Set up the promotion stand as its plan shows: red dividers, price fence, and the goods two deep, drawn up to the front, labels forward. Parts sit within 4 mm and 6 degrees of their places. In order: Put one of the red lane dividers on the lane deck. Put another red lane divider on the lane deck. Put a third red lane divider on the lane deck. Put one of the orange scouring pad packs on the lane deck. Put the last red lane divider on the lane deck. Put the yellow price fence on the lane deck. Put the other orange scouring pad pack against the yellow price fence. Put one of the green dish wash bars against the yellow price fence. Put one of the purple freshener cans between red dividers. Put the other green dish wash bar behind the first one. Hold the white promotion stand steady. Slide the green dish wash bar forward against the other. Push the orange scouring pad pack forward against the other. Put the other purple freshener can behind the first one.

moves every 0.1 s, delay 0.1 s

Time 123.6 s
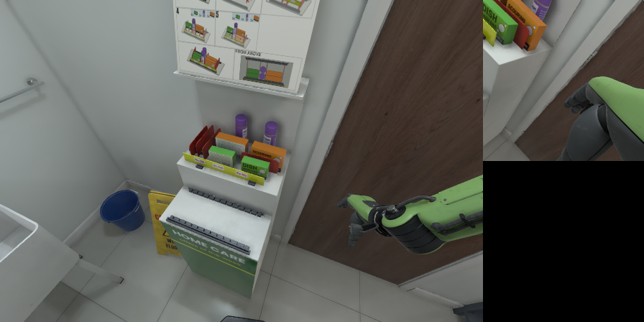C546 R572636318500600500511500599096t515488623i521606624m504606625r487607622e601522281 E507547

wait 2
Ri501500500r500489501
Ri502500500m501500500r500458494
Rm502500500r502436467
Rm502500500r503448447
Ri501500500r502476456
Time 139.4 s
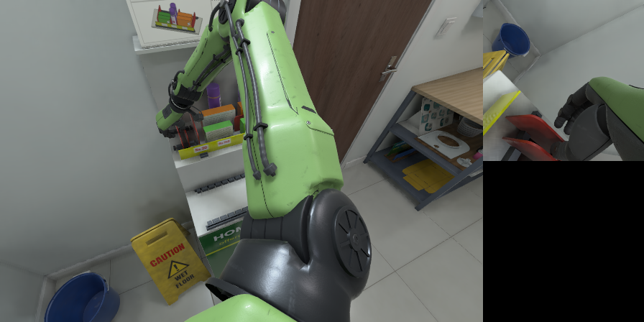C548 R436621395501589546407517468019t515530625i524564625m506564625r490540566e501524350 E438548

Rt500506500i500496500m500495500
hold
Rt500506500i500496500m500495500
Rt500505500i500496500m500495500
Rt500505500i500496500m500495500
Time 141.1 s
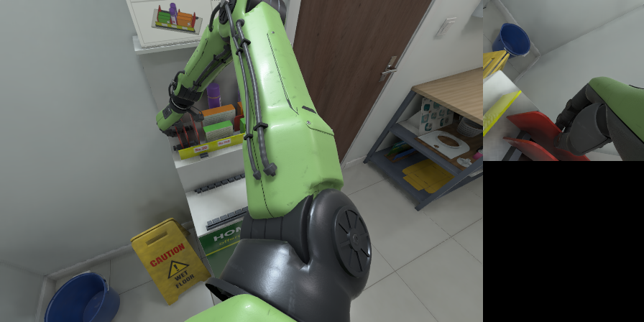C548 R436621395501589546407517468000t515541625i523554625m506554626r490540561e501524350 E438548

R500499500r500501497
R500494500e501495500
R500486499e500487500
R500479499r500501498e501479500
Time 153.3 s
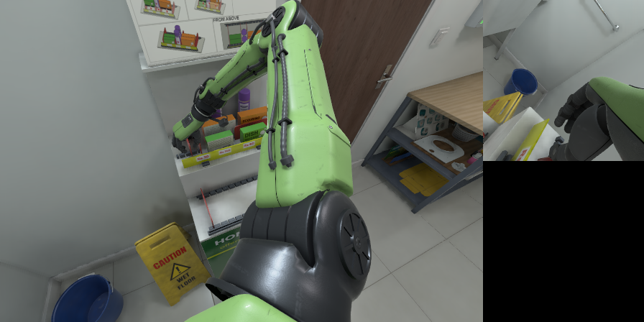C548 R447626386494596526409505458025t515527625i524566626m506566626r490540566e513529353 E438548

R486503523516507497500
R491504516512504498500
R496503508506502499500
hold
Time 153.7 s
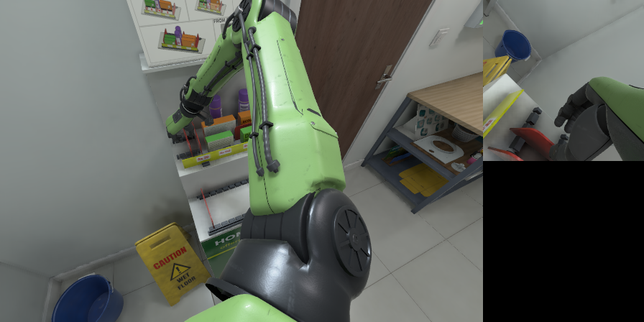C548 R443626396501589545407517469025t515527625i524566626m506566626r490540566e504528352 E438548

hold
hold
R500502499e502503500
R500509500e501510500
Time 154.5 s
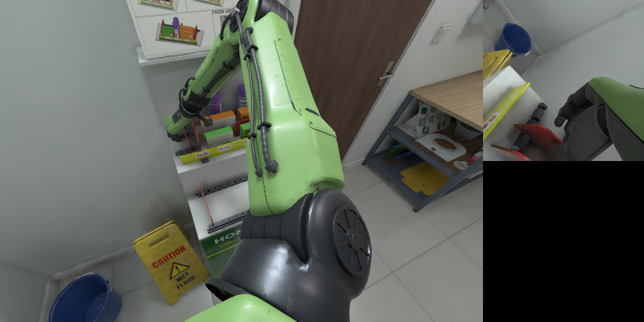C548 R442626396501589545407517469025t515527625i524566626m506566626r490540566e505529352 E438548

hold
hold
hold
hold
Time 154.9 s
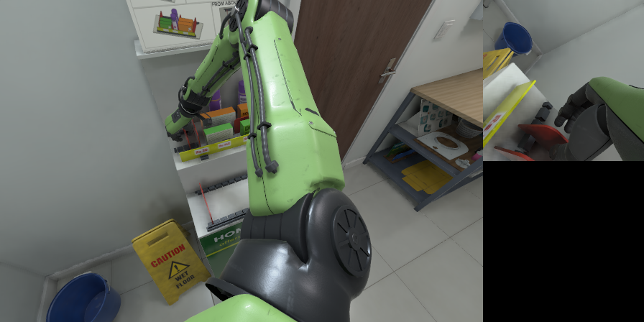C548 R442626396501589545407517469025t515527625i524566626m506566626r490540566e505528352 E438548

hold
Rt500507499i500493499m500494499
hold
Rt500506500i499493500m500494500
Rt500504500i499495500m500495500
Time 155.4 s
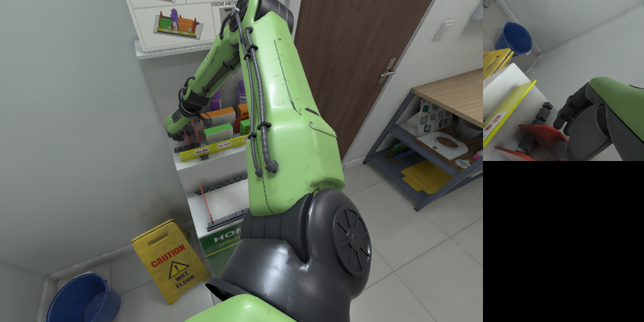C548 R442626396501589545407517469013t515533624i524560625m506561625r490540566e505528352 E438548

Rt500503500i500495500m500496500
Rt500504500i500494500m500495500
Rt500504500i500495500m500495500
Rt500504500i500495500m500495500
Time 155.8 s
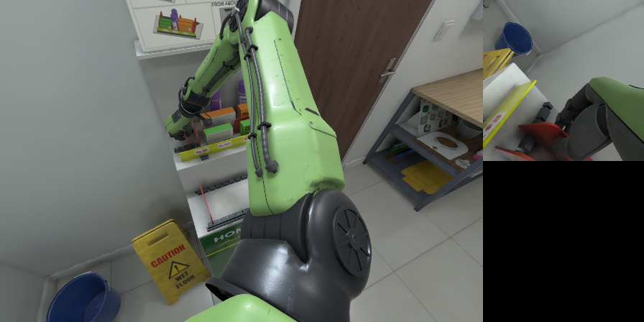C548 R442626396501589545407517469003t515536625i524554626m506555625r490540566e505528352 E438548

Rt500501500i500498500m500499500
R500500500t501508497i499496498m500498498r500500499
Rt501515494i498493496m500495496r500500497
Rt502520492i497491496m500492496
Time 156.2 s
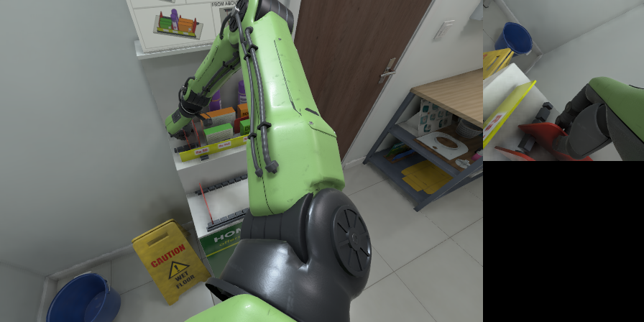C548 R442626396501589545407517469000t515538624i524552625m506553624r490540565e505528352 E438548

Rr500500497
Ri497490496r500500497
hold
Rr500500497
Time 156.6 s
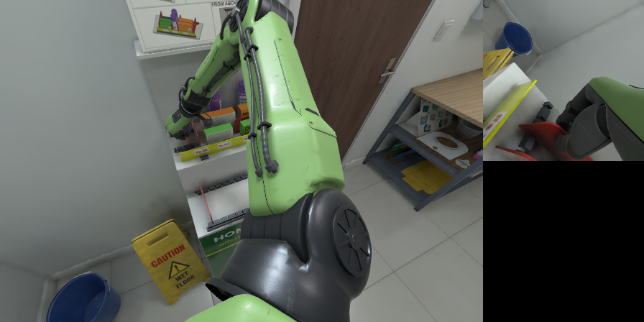C548 R442626396501589545407517469000t515539624i523552625m507552624r490540561e505528352 E438548

Rr500500497
R500497500
R500492500r500501497e500492500
R500485499e500485500
R500478499e501480500
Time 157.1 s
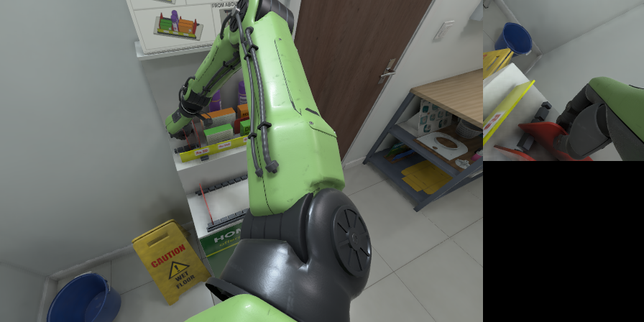C548 R442626396501589545407517469000t515539624i523552625m507552625r490541557e505527352 E438548

R500473499r500501499e502477500
R500473499e503477500
R501475499e502478500
R501475499e501478500
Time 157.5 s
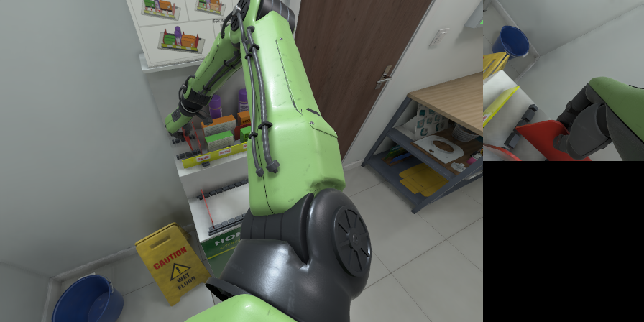C548 R442625396500589545406516468000t515539624i523551625m507553625r490542556e505526352 E438548

R500476500i499491496m498492495r500501500e500478500
R500476499e500478500
R501477499e500478500
R501481499e498479500
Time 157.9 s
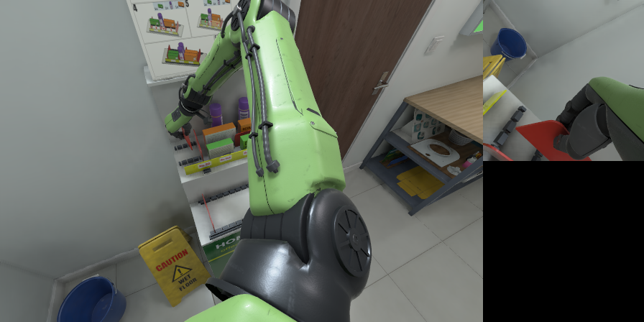C548 R442625396500589545407516468000t515539624i524551625m506553624r490543556e505527352 E438548

R501489499e497485500
hold
hold
hold
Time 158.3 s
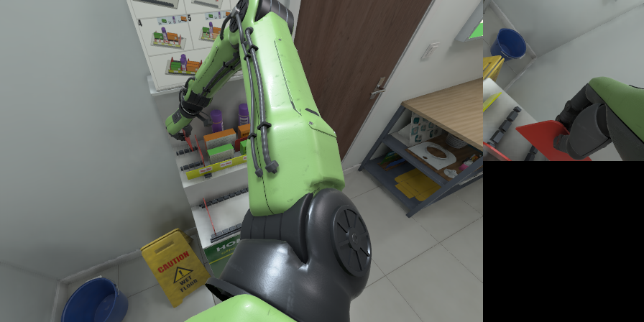C548 R443626396501589545407517469000t515539624i524551625m505553624r490543556e505528352 E438548

hold
hold
R500498500
R500495500e500496500
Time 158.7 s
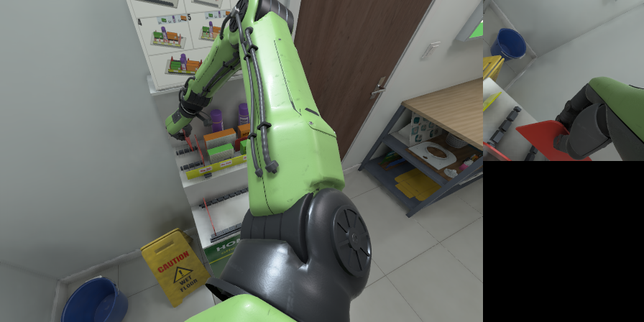C548 R442626396501589545407517469000t515539624i524551625m505553624r490543556e505528352 E438548

R500493500e500493500
R500494499501500500500e500494500
Re500498500
hold
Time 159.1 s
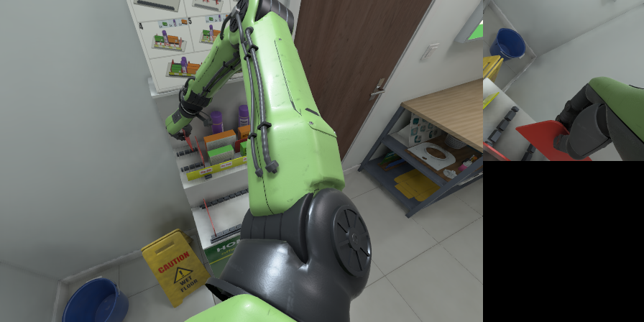C548 R442626396501589546407517469000t515539624i524551625m505553624r490543556e505528352 E438548

hold
R499499499499499500500
R497495488496496501500
R495491475492493502500
R499490461488489504500
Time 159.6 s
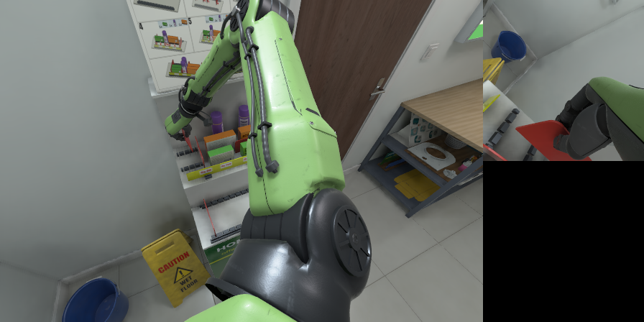C548 R442625392499591542408515465000t515539624i524551625m505553624r490543556e507527352 E438548

R504493451485486505500
R512502447484486506500
R517511447484487508500
R520518450485489510500
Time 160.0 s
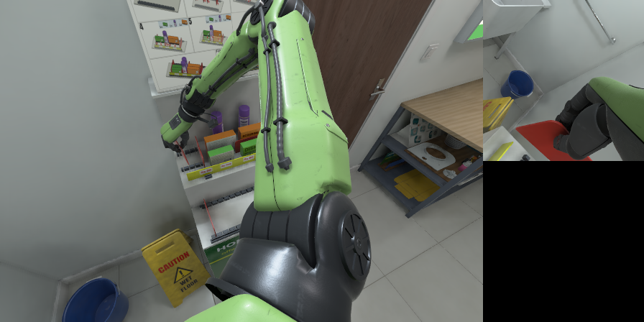C548 R443624374487596524415502448000t515539624i524551625m505553624r490543556e515528353 E438548

R522524452487492511500
R524530455489495513500
R525533458491498514500t503517493i497490496m500493496
R527538465494503513500
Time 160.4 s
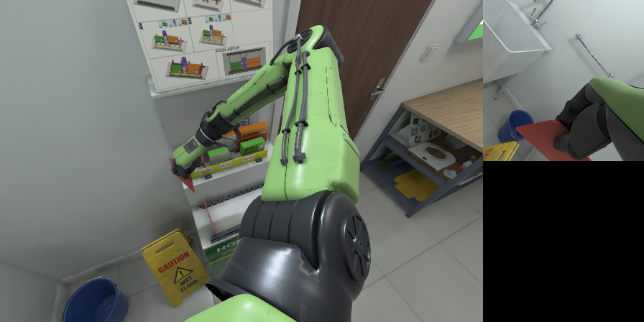C548 R452634352469595503424477440000t515539624i524551625m505553624r490543556e534544353 E438548

R530543473498507511500
R532545483502509508500
R533544492505510504500
R533541500506510500500
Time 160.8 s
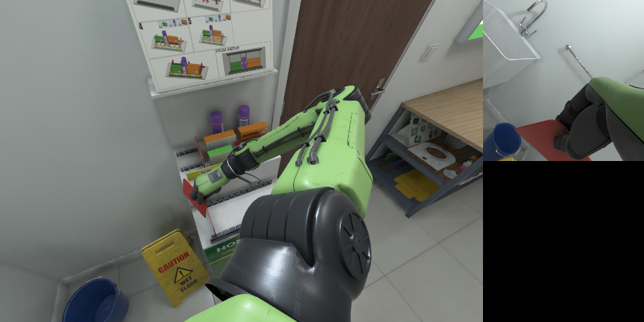C548 R465654340453588505423462448000t515539624i524551625m505553624r490543556e559573341 E438548

R532538505506510497500
R532535509507509495500
R532532511507507494500
R533528513507506494500
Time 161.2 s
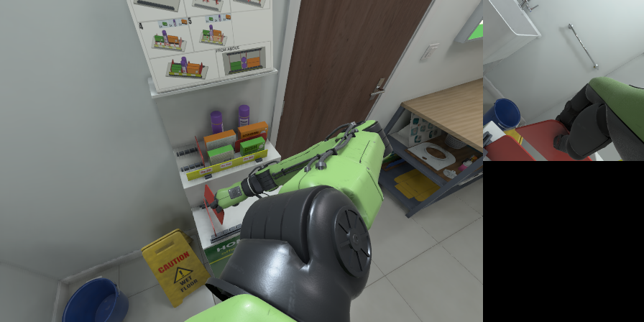C548 R480670343458589520415470456000t515539624i524551625m505553624r490543556e567581331 E438548

R533527514507506493500
R533524515507505492500
R533522516507505492500
R531519516506504493500
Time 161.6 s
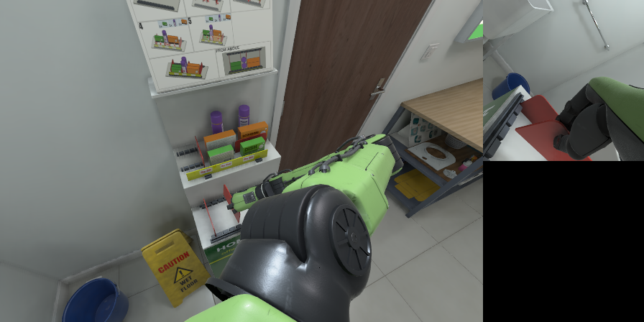C548 R495681350470590532409483461000t515539624i524551625m505553624r490543556e571584326 E438548

R528516514505503494500
R522511511504502495500
R515507508503502496500i496489495m500492496
R507504505502501497500
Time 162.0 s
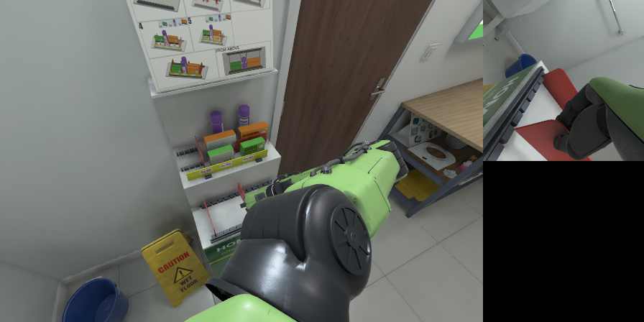C548 R506688356478589539407493464000t515539624i524551625m505553624r490543556e572585324 E438548

R502501502
hold
hold
hold
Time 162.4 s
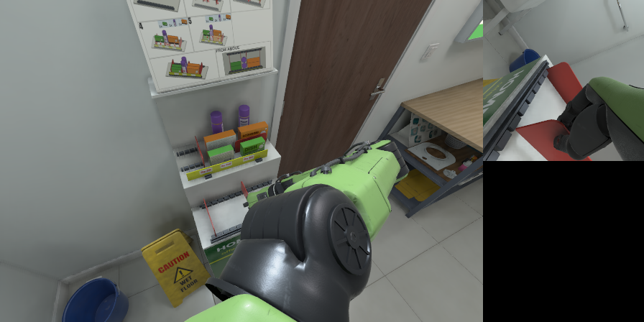C548 R508688357480589541407496464000t515539623i522551625m506553624r490543556e572585324 E438548

R500499499499499502500
R500498499498498504500
R500498499
hold
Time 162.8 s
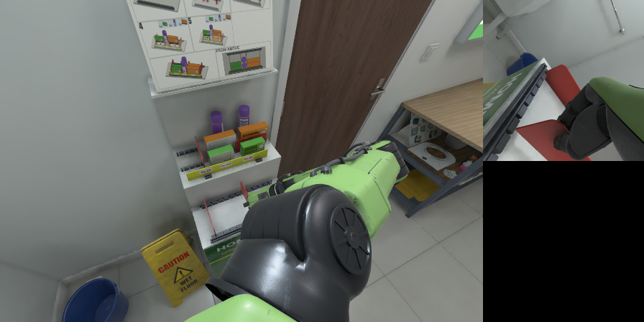C548 R508688357477589539407492463000t515539623i522551625m506553624r490543556e572585324 E438548

R500499499500500501500
hold
R500500500
R500501500
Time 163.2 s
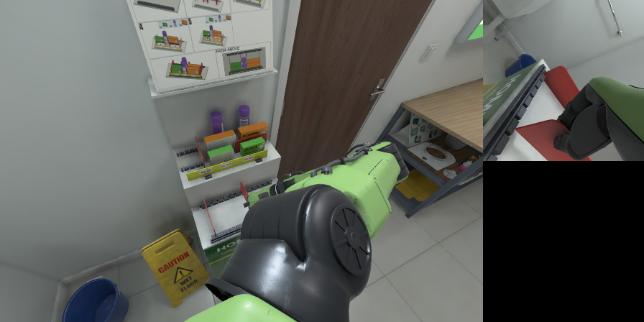C548 R508688357476589539408491463000t515539623i522551625m506553624r490543556e572586324 E438548

R499505500e499505502
R499513500e499512502
R500519500e500519501
R500519500e500519501
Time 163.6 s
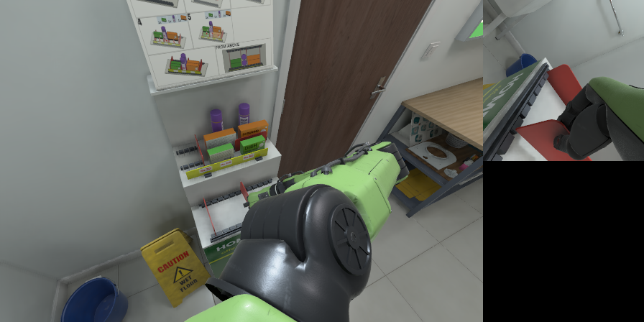C548 R508688357476589538408491463000t515539623i522551625m506553624r490543556e572585324 E438548

R500514500e500514501
hold
hold
hold
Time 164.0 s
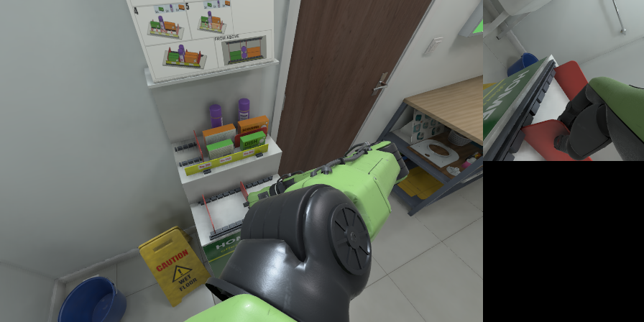C547 R508687357476589538408491463000t515539623i522551625m506553624r490543556e572586324 E438548

hold
R500500500t502511496i499493497m500495497
Rt500503499i500498499m500499499
Rt500499500i500501500m500501500
Rt500498500i500502500m500502500
Rt500497500i500503500m500503500
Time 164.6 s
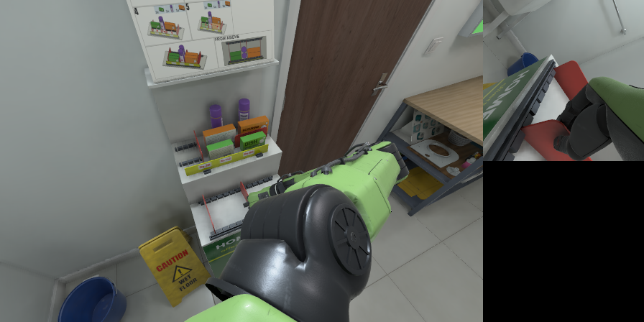C548 R508688357476589538408491463001t514538624i523553625m506554625r490543556e572586324 E438548

Rt500495500i499507500m500506500r500500501
Rt501492500i500510500m500508500r500498505
Rt501495501m500507501r500497506
Ri501505500r500498507
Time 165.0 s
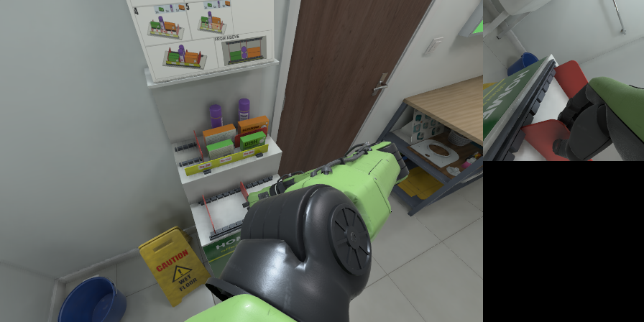C548 R508688357476589538408491463011t514533624i522559625m506560624r490543558e572586324 E438548

Rr500499505
hold
Rr500500502
hold
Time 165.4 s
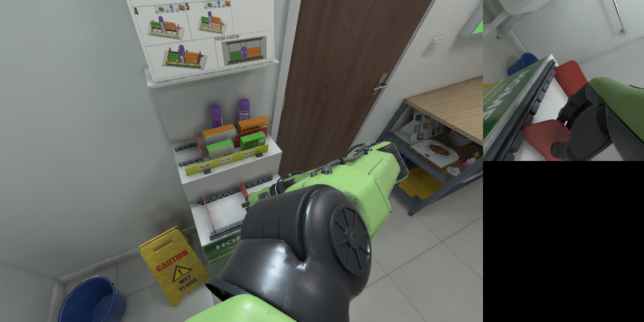C548 R508688357476589538408491463019t515530625i523564625m506564625r490540566e572586324 E438548

hold
R500499500
R500493500e500493501
R500485500e500484500
R500478499e500479501
R500478499e500478500
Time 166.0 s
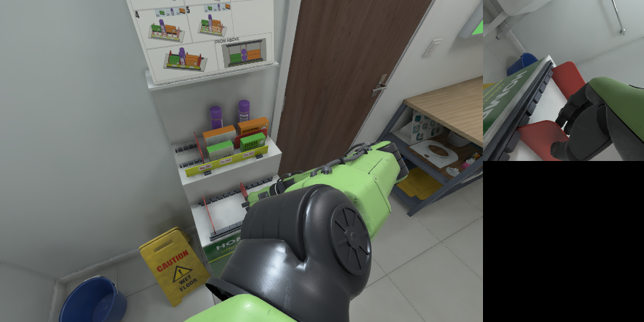C548 R508688357476589538408491463019t515530625i523564625m506564625r490540566e572586324 E438548

R500483499e500483500
R500492500
hold
hold
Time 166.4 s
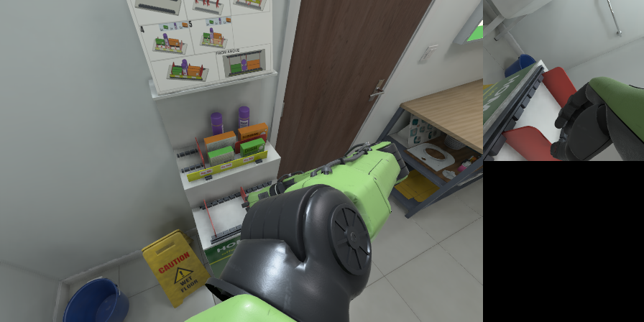C547 R508688357476589538408491463019t515530625i523564625m506564625r490540566e572586324 E438548

R500500500
hold
R500499500t500502500i501498500m500498500
R496494507499499500500t500505499i500499500
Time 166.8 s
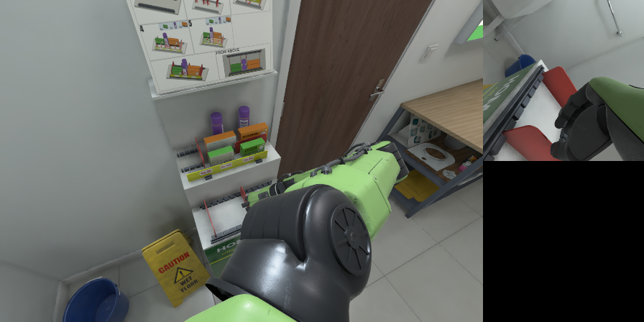C548 R508688357476589538408491463019t515530625i523564625m506564625r490540566e572586324 E438548

R490487515498499500500t500501500i500498500
R483479524497498500500
R478473530497498500500
R474469532496498499500
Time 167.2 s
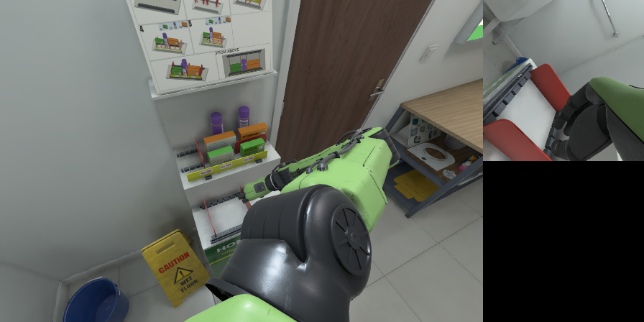C548 R501679366475591534409489461015t515532624i523562625m506562625r490540566e566579333 E438548

R473467530496497499500
R472466528496497499500
R472465527496498498500
R473466523497499498500
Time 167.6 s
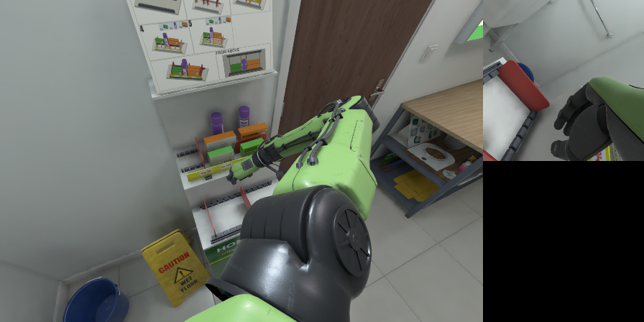C548 R491667377475593528410489458015t515532625i523562625m506562625r490540566e557570342 E438548

R474469520498499498500
R475470517498499497500
R475470516499499497500
R472467516499500496500
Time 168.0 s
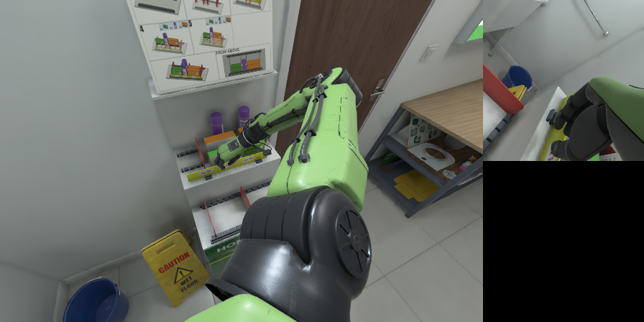C548 R478651387479595524410491457015t515532625i523562625m506562625r490540566e543556351 E438548

R469465517500501495500
R467464517501501495500
R466464516503502495500
R465466517505504495500
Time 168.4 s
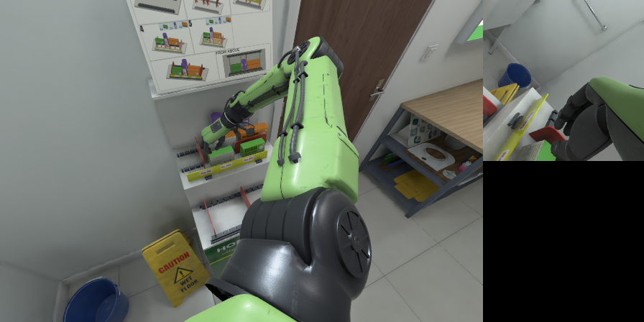C548 R467638393486596525409498458015t515532625i523562625m506562625r490540566e533546354 E438548

R467470518508505495500
R472477519510505496500
R479485518511506497500
R487492514509505499500
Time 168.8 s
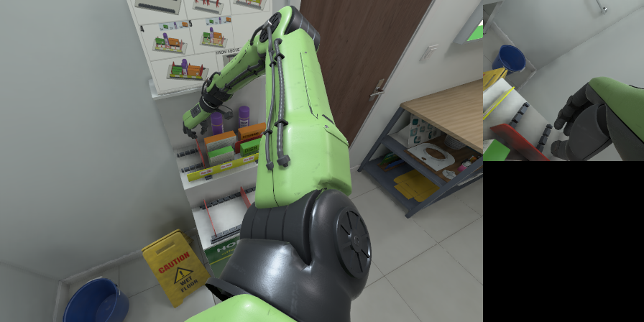C548 R454626402495593537407509465015t515532625i523562625m506562625r490540566e518534354 E438548

R494496509506503499500
R498498505503501500500
hold
R500500500501500500500
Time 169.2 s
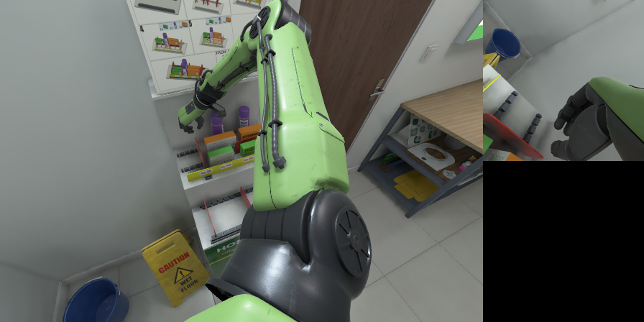C548 R451624405498590544405512470015t515532625i523562625m506562625r490540566e514532354 E438548

hold
hold
R500503499e501503500
R500509499e501509500
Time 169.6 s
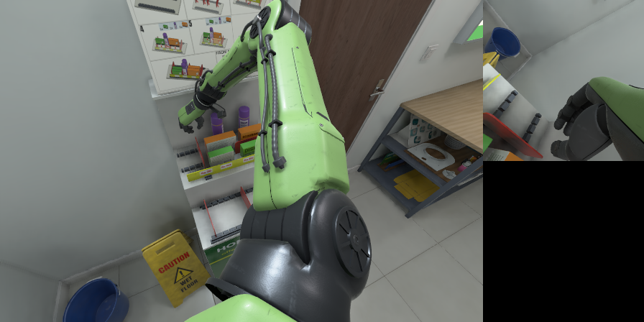C548 R451625405498590544405513470015t515532625i523562625m506562625r490540566e514532354 E438548

R500516500e500516500
R500522500e499521500
R499527501e498523500
R499526501e498523500
